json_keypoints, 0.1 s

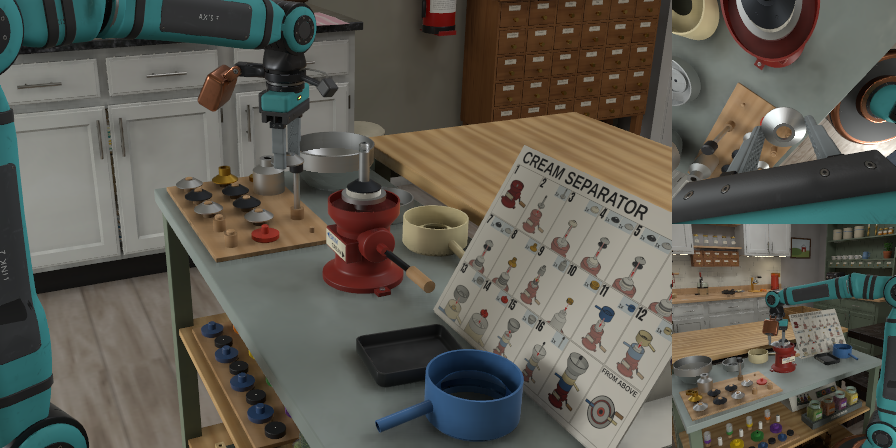R 511 318 202, -1 0 -100, -53 -85 0, 57. Base. Camera 255 -1056 646, 22 90 -38, 97 -24 0
{"arm": {"points": [511.7, 317.7, 322.4, 531.3, 350.8, 202.4, 490.7, 285.6, 202.5]}, "base": [0.0, 0.0, 0.000]}

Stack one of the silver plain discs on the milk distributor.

{"arm": {"points": [553.8, 284.4, 363.0, 571.4, 312.3, 242.9, 536.0, 255.7, 243.2]}, "base": [0.2, 0.1, 0.000]}
